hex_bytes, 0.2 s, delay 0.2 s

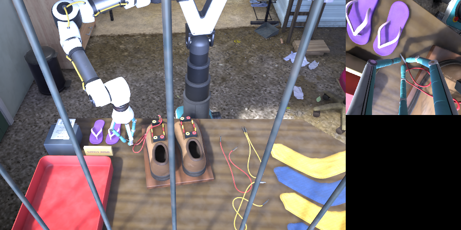R -212 1019 830, 0 100 0, 100 0 -4, 17, tips 0 -14 200, 13 8 199, -13 7 200. Base. Camera 1835, -1 72 69, 100 2 0

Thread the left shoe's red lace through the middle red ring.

800800800800800800E7B800800800800800800800800800800800800
